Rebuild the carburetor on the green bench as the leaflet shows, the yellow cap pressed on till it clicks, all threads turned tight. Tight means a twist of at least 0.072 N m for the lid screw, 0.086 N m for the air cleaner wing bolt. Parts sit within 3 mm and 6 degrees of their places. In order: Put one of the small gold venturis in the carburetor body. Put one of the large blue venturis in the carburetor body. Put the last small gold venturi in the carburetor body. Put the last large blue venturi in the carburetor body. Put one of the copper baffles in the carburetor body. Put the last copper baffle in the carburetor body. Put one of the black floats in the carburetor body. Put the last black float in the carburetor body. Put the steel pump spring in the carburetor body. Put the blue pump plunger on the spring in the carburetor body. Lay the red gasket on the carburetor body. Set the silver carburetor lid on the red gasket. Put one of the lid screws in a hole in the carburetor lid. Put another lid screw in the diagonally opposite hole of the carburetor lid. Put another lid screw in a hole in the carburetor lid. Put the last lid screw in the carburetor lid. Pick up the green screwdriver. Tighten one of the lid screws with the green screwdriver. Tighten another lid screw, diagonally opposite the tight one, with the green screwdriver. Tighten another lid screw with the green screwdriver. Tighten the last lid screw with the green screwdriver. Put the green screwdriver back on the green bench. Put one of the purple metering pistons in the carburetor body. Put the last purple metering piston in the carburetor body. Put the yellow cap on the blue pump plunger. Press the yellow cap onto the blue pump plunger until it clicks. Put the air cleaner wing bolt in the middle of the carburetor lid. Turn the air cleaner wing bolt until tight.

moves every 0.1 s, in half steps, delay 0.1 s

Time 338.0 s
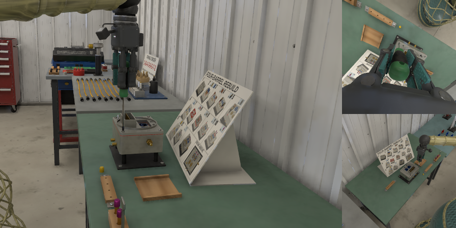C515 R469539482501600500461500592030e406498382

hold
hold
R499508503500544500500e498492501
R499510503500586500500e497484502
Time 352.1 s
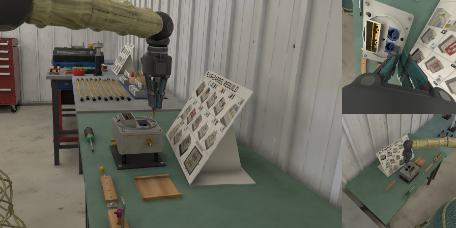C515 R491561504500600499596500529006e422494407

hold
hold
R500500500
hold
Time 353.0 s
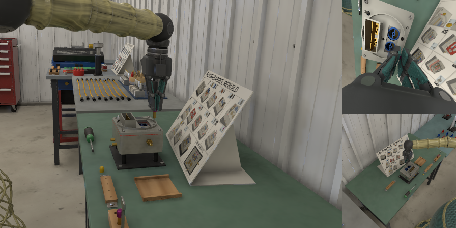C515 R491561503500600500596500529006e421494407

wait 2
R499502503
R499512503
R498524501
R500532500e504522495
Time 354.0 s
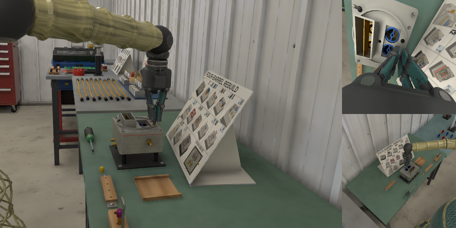C515 R491571503500600500596500529006e423499407

hold
hold
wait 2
R500500500500500500511
hold
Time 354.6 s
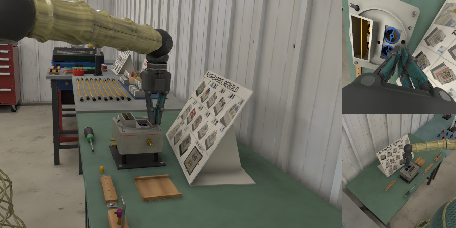C515 R491572503500600500596500529006e423499407

hold
hold
hold
hold
R495478496
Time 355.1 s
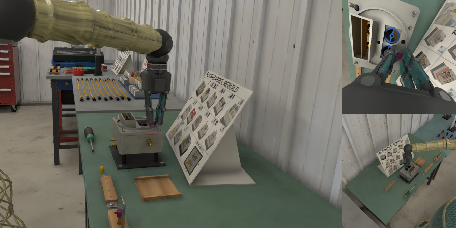C515 R491572503500600500596500529018e423499407

R489456486e487484482
R473450453e469484451
R459462419500500500515e450480423
R453476395e436488405
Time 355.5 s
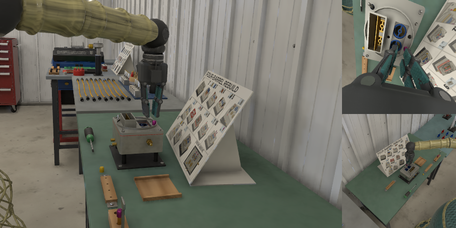C515 R485563494500600500596500529022e416495397

R454488385e430496402
R460496379e426504405
R466500377e425510410
R474506375e425514417
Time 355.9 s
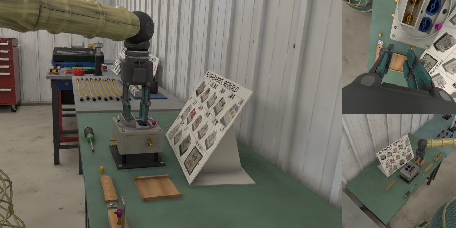C515 R476561468501600500596499529033e400496376

R478510374e423514423
R484512373e426518431
R490514374e428520437
R498520376e437524448
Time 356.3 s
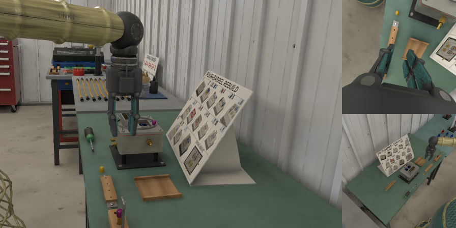C515 R473564440500600500596500529033e384500361

R505524376e441522454
R512530379e448522462
R517536383500502500500e457528468
R522546392e473526479
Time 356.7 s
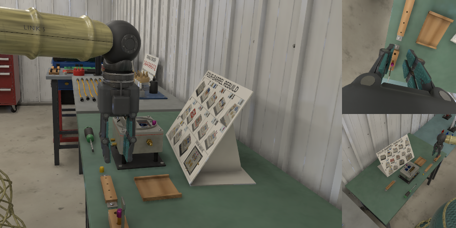C515 R475571414500600501596500529033e373506352

R524556407e484528486
R517558440e496526493
R511548472e501522497
R505526492
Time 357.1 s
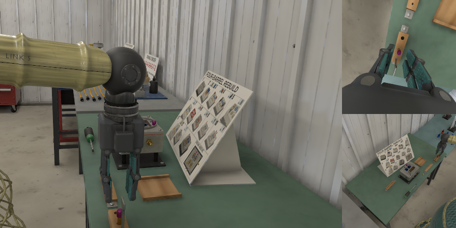C515 R478583399500600501596500528033e371511350

hold
R500498504
hold
R501500502
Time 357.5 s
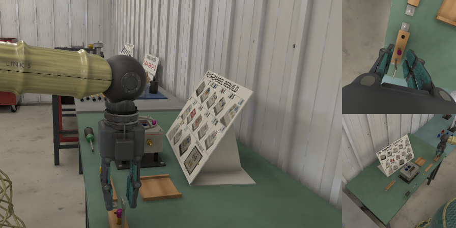C515 R479584399500600500596500528033e371511350

hold
R499498503
hold
hold
R501498502
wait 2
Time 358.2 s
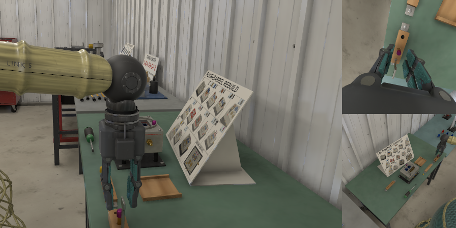C515 R479584399500600500596500528033e371511350

R499514503500498500493
R499526503
R498530501
R498524501
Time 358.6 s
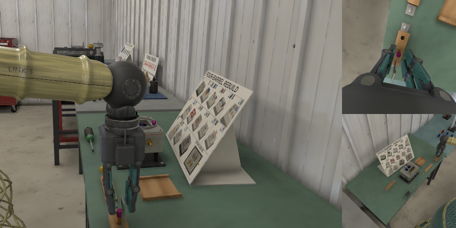C515 R479588399500600500596500529026e371513350

R499514503
hold
hold
R500498500500500500474
hold
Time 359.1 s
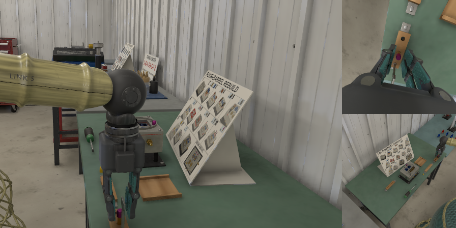C515 R479590399500600500596500529026e372513350

hold
hold
hold
hold
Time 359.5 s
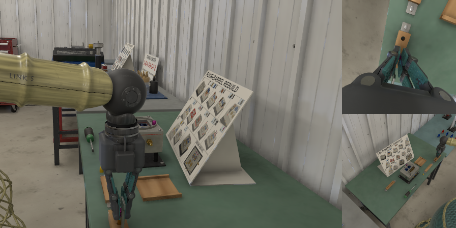C515 R479590399500600500596500529007e372513350

hold
hold
R498476501
R499450506e494486499
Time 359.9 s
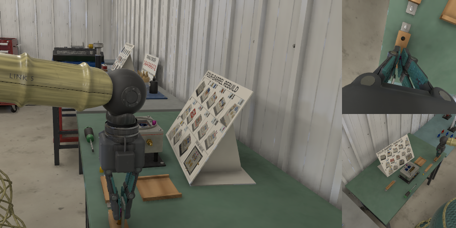C515 R479588399500600500596500529006e371512350

R501432525e506480506
R504430547e518472514
R508432580e535468525
R508442603e543470532
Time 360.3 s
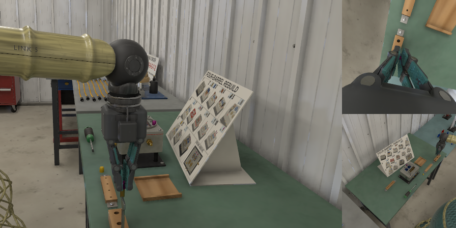C515 R480574409500600500596500529006e375507353

R508448615e553470540
R509452620e557468547
R510458621e561470552
R511462623e560472554
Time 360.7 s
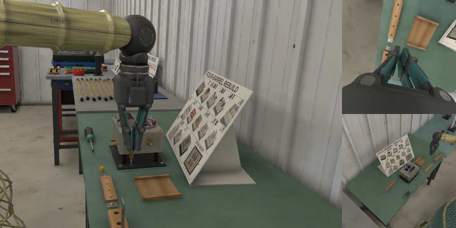C515 R482563435500600500596500529006e387500363

R512466625e564474561
R510468626e562472565
R509470624e562476570
R509472624e560478573
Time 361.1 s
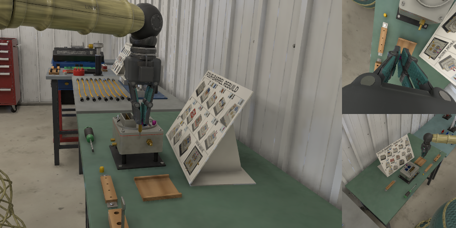C515 R484556462500600500596500529006e400494377

R510476626e560482578
R510480626e559482583
R510486626e557484587
R510496626e554490591
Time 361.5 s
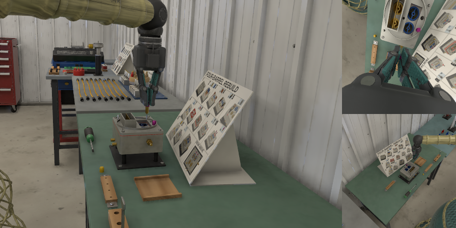C515 R486551489500600500596500529006e413490395

R509514620e552502588
R508530603e545512576
R505542565e530518547
R501544528e515520521
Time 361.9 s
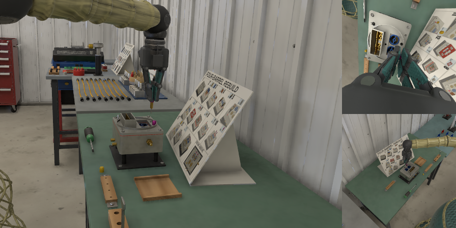C515 R488557511500600500596500529006e423491412

R500528504e507518503
R500510500
hold
hold
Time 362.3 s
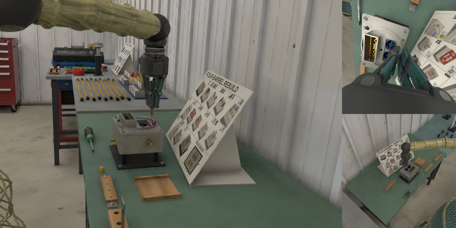C515 R488561512500600501596500529006e424494412

hold
hold
R501500497
R500500496
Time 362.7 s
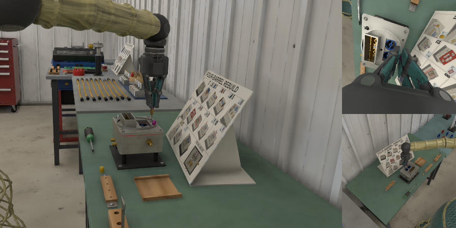C515 R488561512500600500596500529006e423494412

hold
hold
hold
R499500503
R499504503
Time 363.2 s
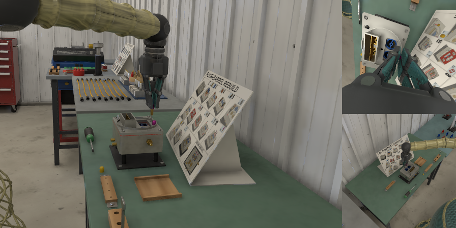C515 R488561511500600500596500529006e423494411

R499516503
R499530503
R501536502
R500536500e507518503
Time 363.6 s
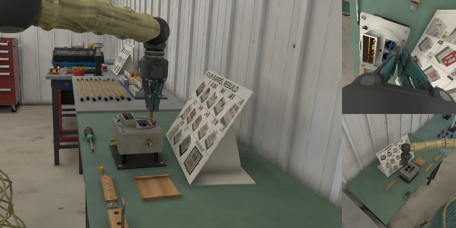C515 R488565512500600500596500529006e424495412

R498532501e506518501
R498526501e504518500
R500514500
R500504500
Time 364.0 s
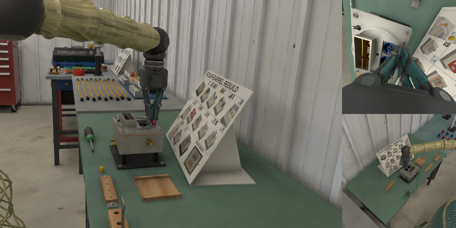C515 R488572512500600500596500529006e425499412

hold
hold
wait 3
R499498503
hold
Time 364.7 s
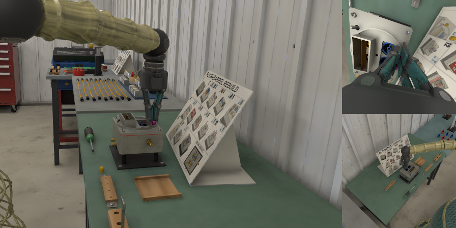C515 R488572512500600500596500529006e425499412

hold
R498500501500500500512
hold
hold
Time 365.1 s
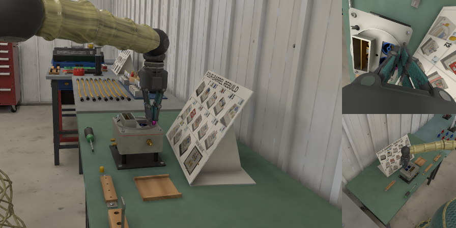C515 R488572512500600500596500529018e425498412

hold
hold
hold
R496474500
R486448500500498500500e490476492
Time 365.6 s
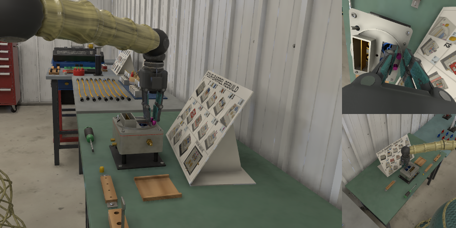C515 R488570512500600500596500529018e424497412

R453434492499490498500e478466472
R418438483501480497515e464462450
R401448463501474497500e452470426
R398466446502472499500e444484415
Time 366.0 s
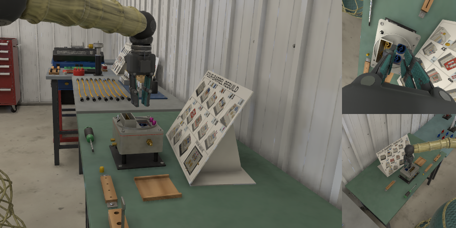C515 R473557508503600500591498541034e417490402

R407488426502472499500e438500404
R419508412502470499500e432514399
R438536404502470499500e432534399
R458560406502470499500e436548408
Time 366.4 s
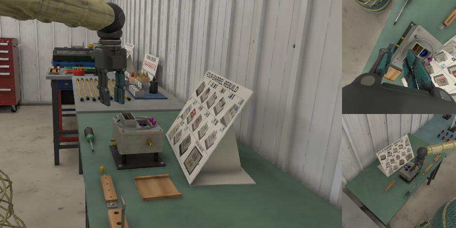C515 R456558490505600503580494560033e403493380

R475586419503470501500e446556425
R488600435503472501500e460566440
R495608454502474499500e475566459
R498608471502478499500e487560475
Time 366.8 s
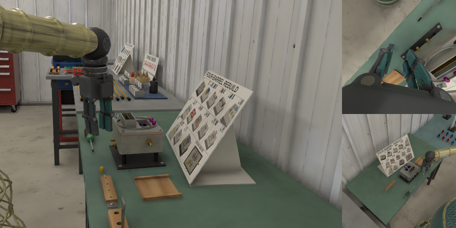C515 R452579475505600506565492575033e394506367

R499588487502486499500e497550488
R500558496e501534494
R500530500e502516499
R501508502499500498500
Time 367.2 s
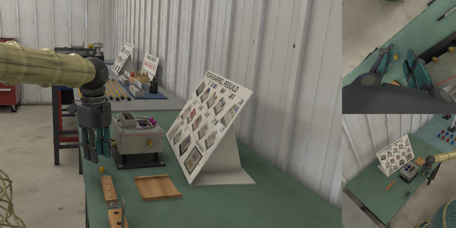C515 R452593473505600507560491579033e394514366

hold
hold
R501512497
R501526494
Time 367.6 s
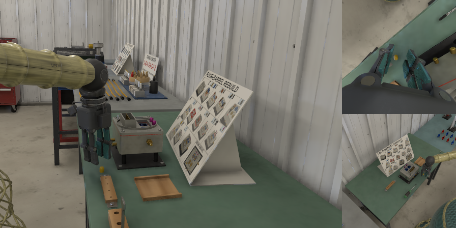C515 R452594473505600507560491579033e394514366

R501530494
R499526498
R498514501
hold
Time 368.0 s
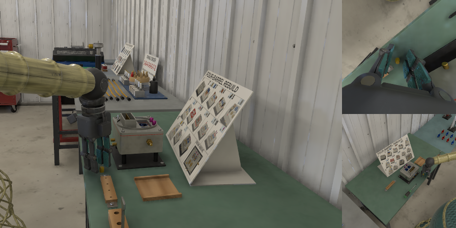C515 R452599473505600507560491579033e394516366

hold
R500500500500500500467
hold
hold
hold
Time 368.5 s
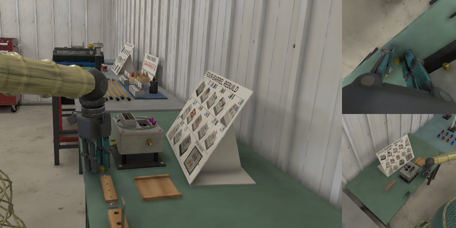C515 R452599473505600507560491579012e394516366

hold
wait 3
R501472502e497492499
R501444506e498480501
R500416519497502502500e507456512
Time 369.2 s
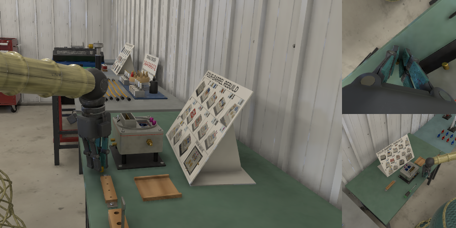C515 R452595473506600507560491579012e394514365

R500400533495506503500e520442528
R502400556496508505500e534442543
R503406573496508505500e546440559
R503424588494506506500e557444575
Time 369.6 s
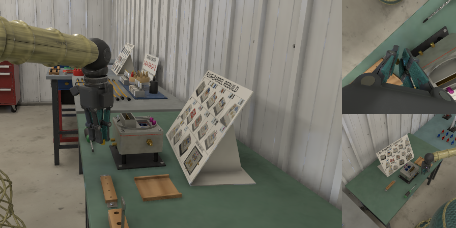C515 R452575482503600504564495577012e400501374

R503438599495506503500e560454585
R505458603495506503500e562464591
R504478597497506502500e555476584
R502506567e539498558
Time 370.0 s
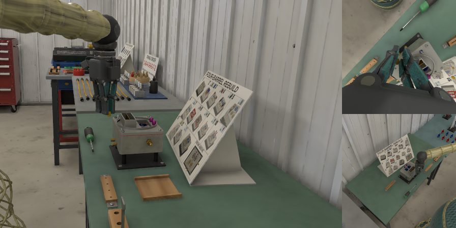C515 R453563503500600500567500574012e413493393

R501526532
R501522509
R499508503
hold
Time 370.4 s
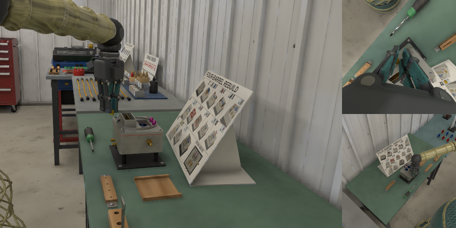C515 R454566509500600500568500573012e416495397

hold
R508500509
R515502521
R517502527
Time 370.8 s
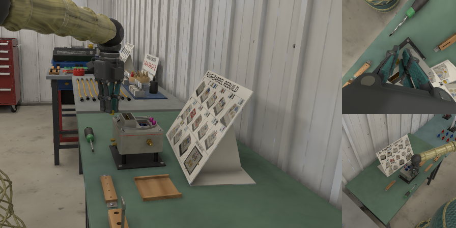C515 R455566511500600500568500573012e417494400

R516502525e515504524
R511506517500500500500e512510516
R507512507
R502510503
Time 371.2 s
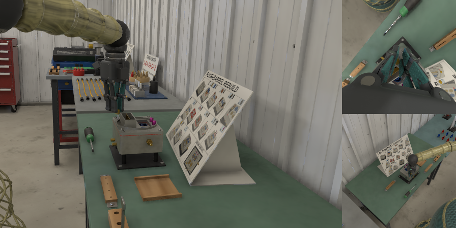C515 R458568516500600500568500573012e420496403

R499504503
hold
hold
R498504501
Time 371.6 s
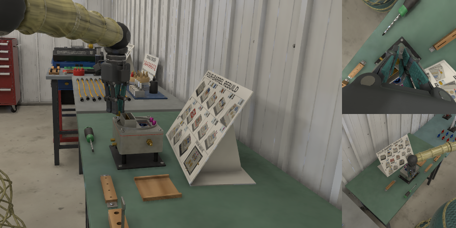C515 R458569516500600500568500573012e420496404

R498508501
hold
hold
hold
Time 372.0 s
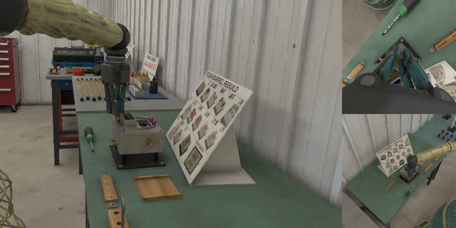C515 R458569516500600500568500573012e420496404

R500502500500500500510
hold
hold
hold
hold
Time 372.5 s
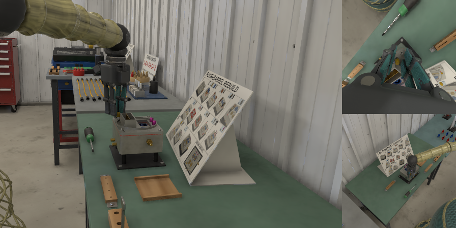C515 R458570516500600500568500573022e420496404

hold
R501484497
R501470497500500500478
R501476497
R500492500e500506496
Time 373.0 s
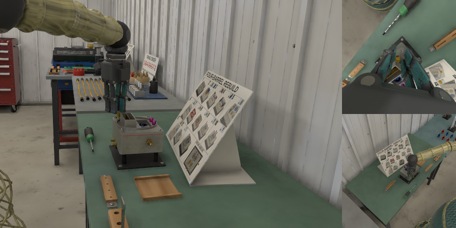C515 R458566515500600500568500573014e419494403

Re502508499
hold
R498506501
R498514501
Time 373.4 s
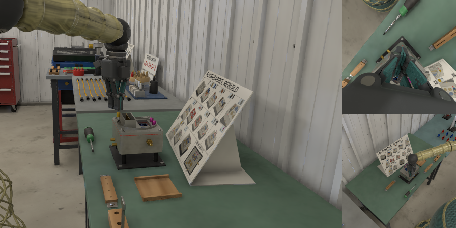C515 R458566515500600500568500573000e420495403

R500518500
R500514500
R498514501
R501520502
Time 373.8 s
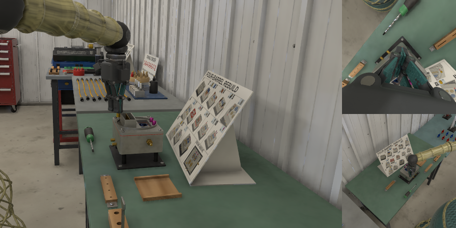C515 R458568515501600500568500573000e420495403

R501526502
R500530500
hold
hold
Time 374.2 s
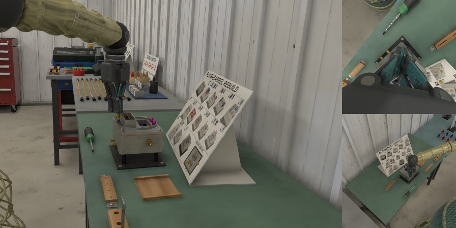C515 R458568515502600499568499573000e420494404

R501528502
hold
R501524502e505526497
R500506500
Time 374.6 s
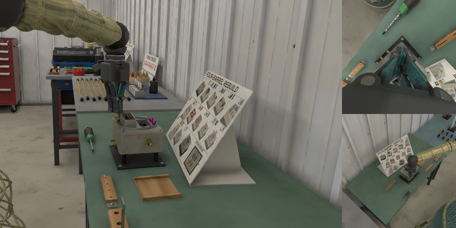C515 R458568515502600499568499573000e420495404

R501484497
R503462479502500503500
R507448455501502502500e474482462
R515458418500508500500e460494436
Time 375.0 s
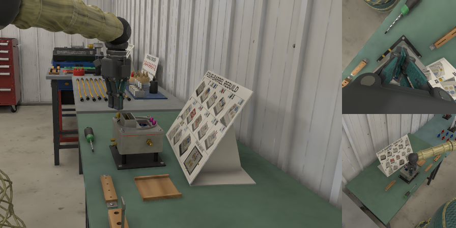C515 R459561511500600500569500573000e417493399

R522474392500512500533e448500421
R523486382500514500500e443502420
R523490382500514500500e441504424
R523496382498516501500e441508428
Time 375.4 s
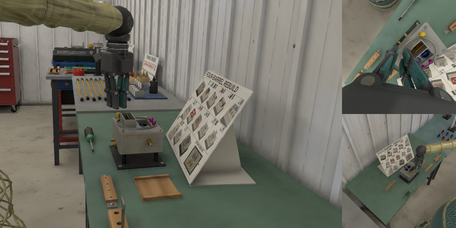C515 R464557486500600501575499566033e405493382

R522500380498516501500e442512433
R524502379500516500500e442514437
R524502379499516498500e442514442
R524504379497516499500e444512448
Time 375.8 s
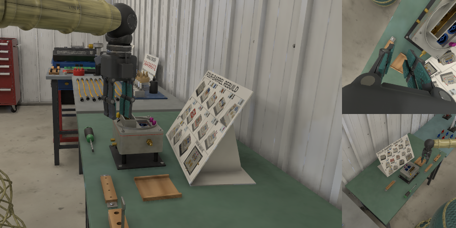C515 R468558459500600501583499556033e392496367

R523508382498516501500e448514455
R523510382498516501500e450516458
R523510382499516498500e452516461
R523512382499518498500e455514466
